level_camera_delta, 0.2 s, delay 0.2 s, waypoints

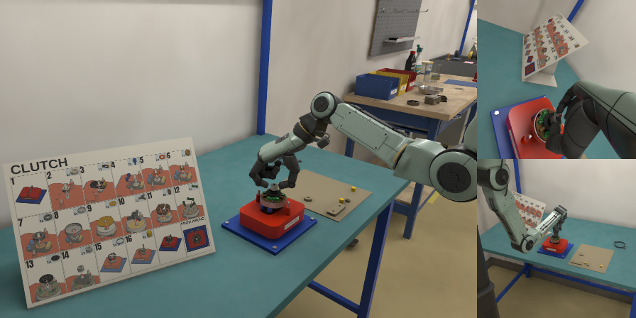R 109 467 896, 0 100 1, -99 0 15, 12, tips 22 34 129, 24 78 130, 8 52 89, -13 49 79. Base. Camera 587, 1 39 92, 100 -3 0

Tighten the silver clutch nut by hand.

R498500498498428500501t500499500i500500500m500501499r500500499 B500500500
